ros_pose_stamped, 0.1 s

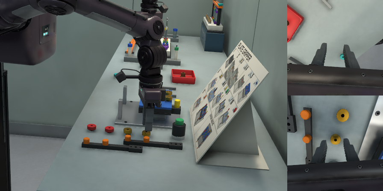R 524 -227 41, 1 0 -100, -30 95 0, 36. L 440 304 183, 0 0 -100, -74 -68 0, 36. Base. Camera 653 -1411 525, -12 94 -32, 99 14 6
right_pose: {position: {x: 0.5239, y: -0.2273, z: 0.0407}, orientation: {x: -0.151, y: 0.989, z: 0.001, w: 0.003}}
right_gripper: {position: 0.0362}
left_pose: {position: {x: 0.4404, y: 0.3035, z: 0.1826}, orientation: {x: -0.915, y: 0.403, z: -0.001, w: 0.001}}
left_gripper: {position: 0.0361}
base: {forward: 0.0000, left: 0.0000, turn_left: 0.000}

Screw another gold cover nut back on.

right_pose: {position: {x: 0.5236, y: -0.2273, z: 0.0332}, orientation: {x: -0.151, y: 0.989, z: 0.001, w: 0.001}}
left_pose: {position: {x: 0.4406, y: 0.3037, z: 0.1824}, orientation: {x: -0.915, y: 0.403, z: 0.000, w: 0.000}}
